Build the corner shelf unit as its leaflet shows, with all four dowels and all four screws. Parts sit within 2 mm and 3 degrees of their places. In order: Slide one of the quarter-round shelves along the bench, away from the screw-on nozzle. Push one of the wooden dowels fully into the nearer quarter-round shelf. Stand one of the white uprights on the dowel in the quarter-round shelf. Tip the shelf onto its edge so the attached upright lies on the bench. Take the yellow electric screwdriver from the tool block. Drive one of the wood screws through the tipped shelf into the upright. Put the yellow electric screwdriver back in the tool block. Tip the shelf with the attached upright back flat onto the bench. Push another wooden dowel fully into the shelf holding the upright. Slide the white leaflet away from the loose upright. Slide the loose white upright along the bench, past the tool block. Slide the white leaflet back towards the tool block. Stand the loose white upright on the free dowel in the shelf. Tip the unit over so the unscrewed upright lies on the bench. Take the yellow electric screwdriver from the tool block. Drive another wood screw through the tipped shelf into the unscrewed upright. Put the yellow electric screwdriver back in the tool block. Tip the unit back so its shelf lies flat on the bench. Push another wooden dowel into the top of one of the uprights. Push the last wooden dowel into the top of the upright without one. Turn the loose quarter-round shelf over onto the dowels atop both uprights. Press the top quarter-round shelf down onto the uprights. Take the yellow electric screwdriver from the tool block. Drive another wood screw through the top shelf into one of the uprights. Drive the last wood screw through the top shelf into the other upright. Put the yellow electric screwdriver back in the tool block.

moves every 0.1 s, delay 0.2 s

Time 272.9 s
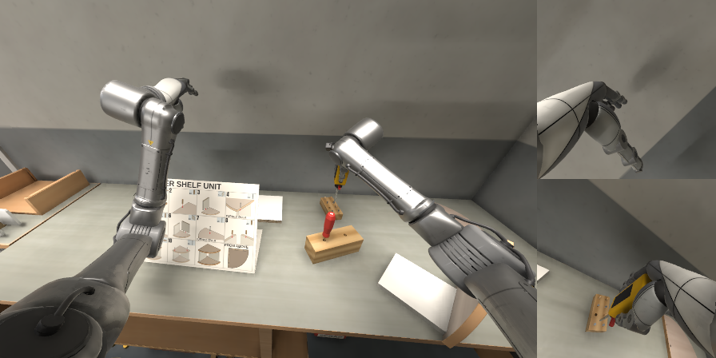C534 R568595404502600503524496597035t514523633i527574635m508575635r489571631e596579302 L433534409493565575479573435104t509510633i525388635m506387635r489387631e413601333 E520533

R500512498t496546481
R501511498500501499500t496546481
R501508498t496546481
R500503498500501500500t496546481
Rt496546481
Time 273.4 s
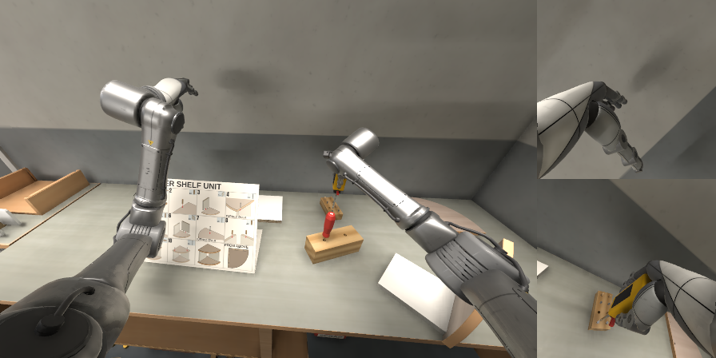C534 R568602404503600503525497597035t514523633i527574635m508575635r489571631e595583301 L433534409493565575479573435104t509510633i525388635m506387635r489387631e413601333 E520533

Rt496546481i495472489
Rt496546481
R501499498t496546481
R501501498t496546481i494472489
R501503498t496546481
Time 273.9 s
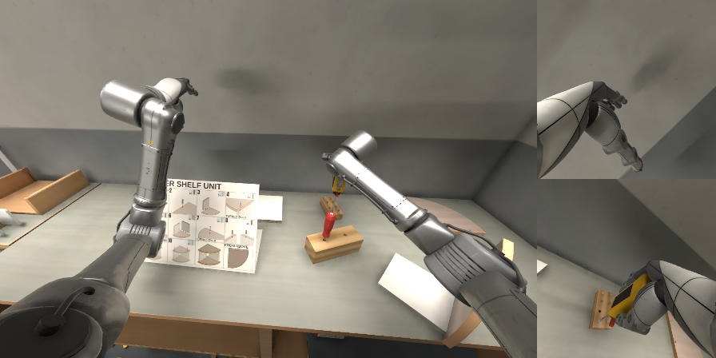C534 R568603404503600503526497596035t514523633i528573635m508575635r489571631e595583301 L433534409493565575479573435104t509510633i525388635m506387635r489387631e413601333 E520533

R501504498t496546481
R500503498t495546481i496471488
R500503498t495546481r501491497
R501504499t495546481
Rt495546481
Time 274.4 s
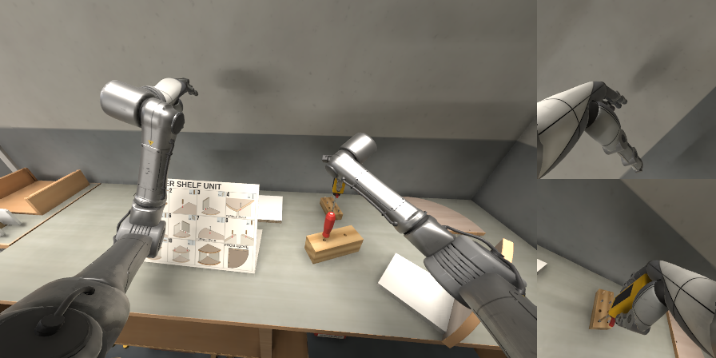C533 R568605404503600503526496596035t514523633i526574635m508575635r489571631e595584301 L433534409493565575479573435104t509510633i525388635m506387635r489387631e413601333 E520533

R501503498t495546481r501492497
R501500498t495546481
R501496498t495546481
R500492498t495546481r500492498
R500485498t495546481
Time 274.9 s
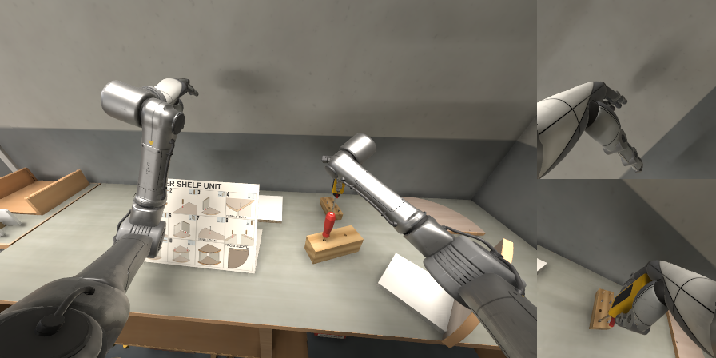C533 R568605404503600503526497596035t514523633i526574635m508575635r490571631e595584301 L433535409493565575479573435104t509510633i525388635m506387635r489387631e413601333 E520533

R500480498t495546481
R500475498t496546481
R501471498t496546481m498482492e500481505
R501466498t496546481
R501463498t496546481
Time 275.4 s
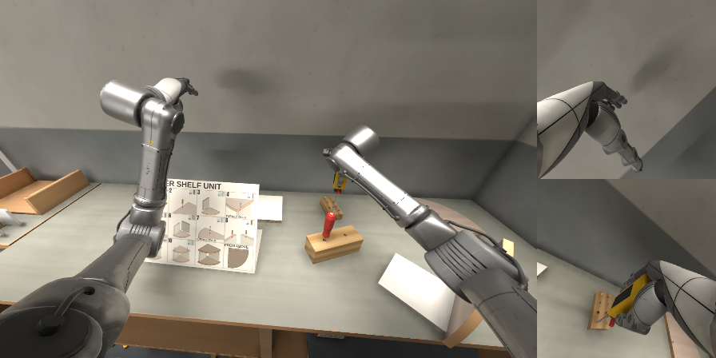C534 R568597404503600503526497596035t514523633i526574635m508575635r489571631e595579302 L433534409493565575479573435104t509510633i525388635m506387635r489387631e413601333 E520533

R500464498t496546481
R500467498t496546481r501492497
R500475498t496546481
R500483498t496546481
R501489498t496546481
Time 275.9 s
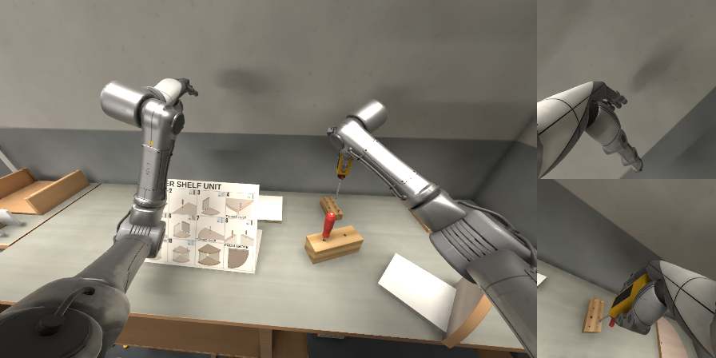C534 R568580404503600503526497596035t514522633i526574635m507574635r489571631e594569305 L433535409493565575479573435104t509510633i525388635m506387635r489387631e413601333 E520533

Rt496546481
Rt496546481
R500498498t496546481
Rt496546481
Rt496546481
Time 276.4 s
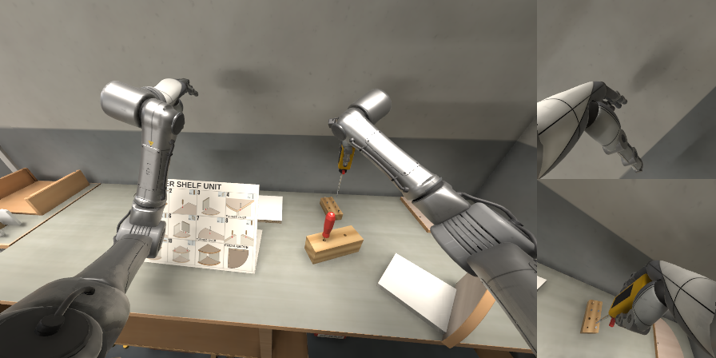C534 R568577404503600503526497596035t514522633i526574635m507574635r489571631e594567305 L433535409493565575479573435104t509510633i525388635m506387635r489387631e413601333 E520533

Rt496546481
Rt496546481 B499496498
Rt496546481 B496487495
Rt496546481 B494477492
Rt496546481 B491469488
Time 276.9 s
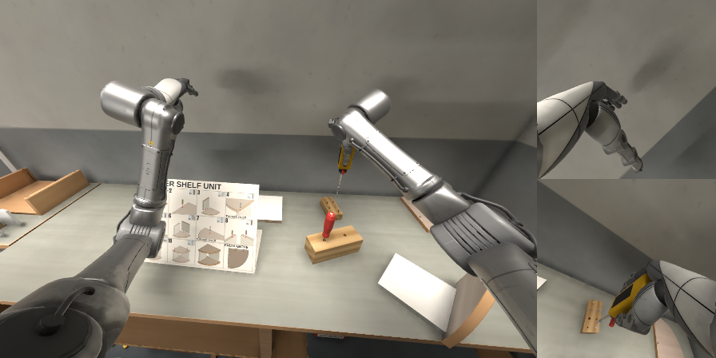C534 R569577403503600502526497596035t514523633i526574635m507574635r489571631e596567304 L433535409493566575479573435104t509510633i525388635m506387635r489387631e415601332 E520533

Rt496546481 B489461484
Rt496546481 B486453481
Rt496546481 B485446479
Rt496546481 B483441477
Rt496546481 B482438475
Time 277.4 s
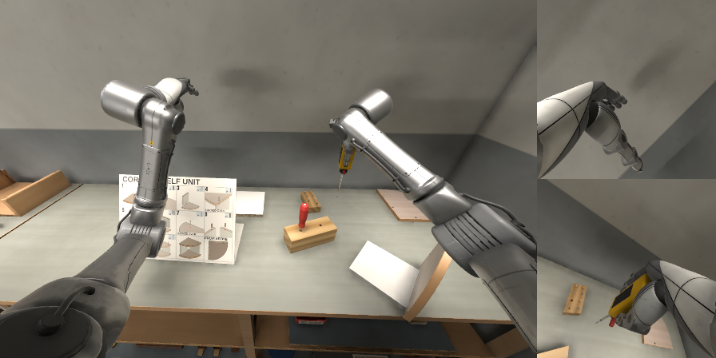C534 R569577403503600503526497596035t514523633i526574635m507574635r489571631e595568304 L433535408493565575479573435104t509510633i525388635m506387635r489387631e414601333 E520533

Rt496546481 B480435474
Rt496546481 B480433473
Rt496546481 B480432473
Rt496546481 B480434473
Rt496546481 B481436474
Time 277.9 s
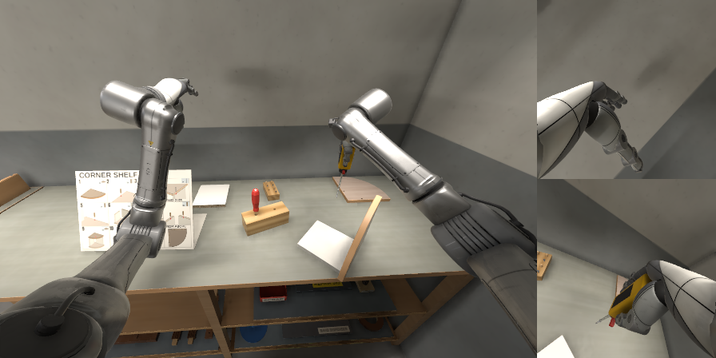C534 R568577403503600503526497596035t514523633i526574635m507574635r489571631e594567305 L433535408493565575479573435104t509510633i525388635m506387635r489387631e413601333 E520533

Rt496546481 B483440476
Rt496546481 B484445478
Rt496546481 B485451480
Rt496546481 B488458483
Rt496546481 B491465487
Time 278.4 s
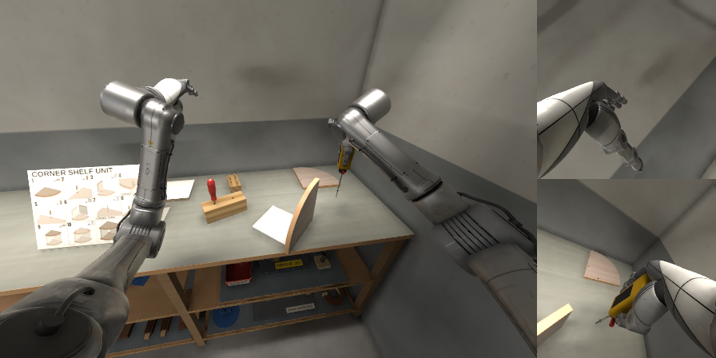C533 R568577404503600503526497596035t514523633i526574635m507574635r489571631e593567305 L432535409493565575479573435104t509510633i525388635m506387635r489387631e412601333 E520533

Rt496546481 B493474490
Rt496546481 B495483493
Rt496546481
Rt496546481
Rt496546481
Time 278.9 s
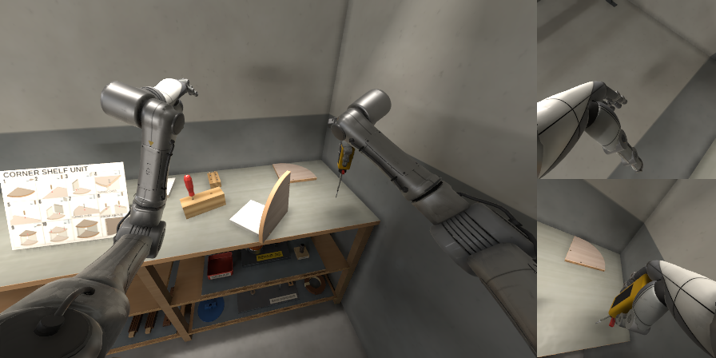C533 R568577404502600503526497596035t514522633i526574635m507574635r489571631e593567306 L432534409492565575479573435104t509510633i525388635m506387635r489387631e412601333 E520533

Rt496546481
Rt496546481
Rt496546481
Rt496546481
Rt496546481
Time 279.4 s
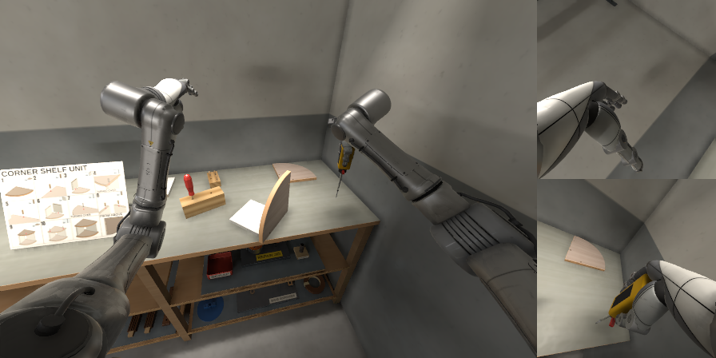C534 R568577403503600503526497596035t514523633i526574635m507574635r489571631e594567305 L433535409493565575479573435104t509510633i525388635m506387635r489387631e413601333 E520533

Rt496546481
R500498498t496546481
R501498497t496546481r501493498 L501499498
R501503491502500504500t496546481 L504504498499500500500
R500509485505501509500t496546481 L506511499496501501500
